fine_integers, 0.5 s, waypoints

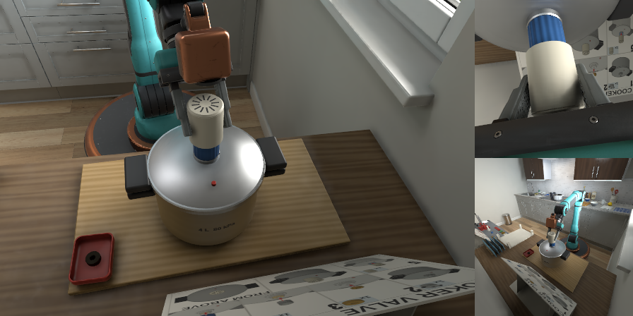R 695 -95 249, 69 -11 -71, 15 99 0, 55. Camera 1046 -265 614, -55 37 -75, 50 86 6
69536,-9472,24882,1719,23598,-756,5545

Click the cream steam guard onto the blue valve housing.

69533,-9467,19555,1725,23690,-749,4546
